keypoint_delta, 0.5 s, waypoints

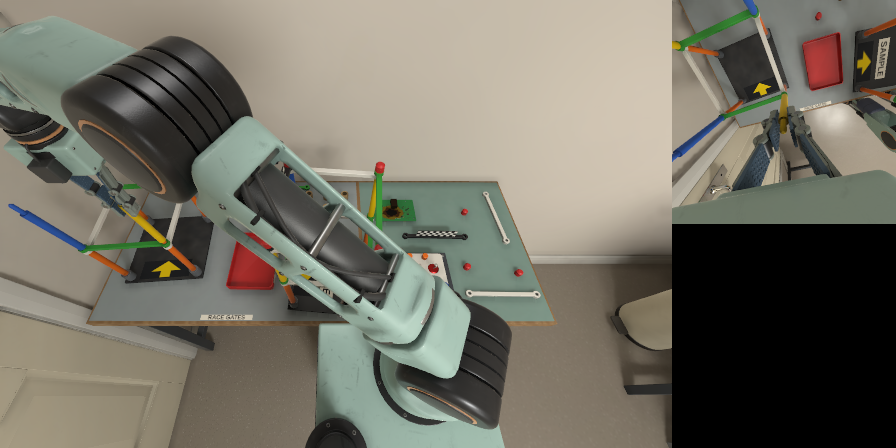R -435 451 331, 0 100 0, 100 0 0, 14. Base. Head 0 57. Camera 807, 0 84 54, 100 0 0

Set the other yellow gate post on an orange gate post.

R500510500506500500493500500 B500500500 E500500
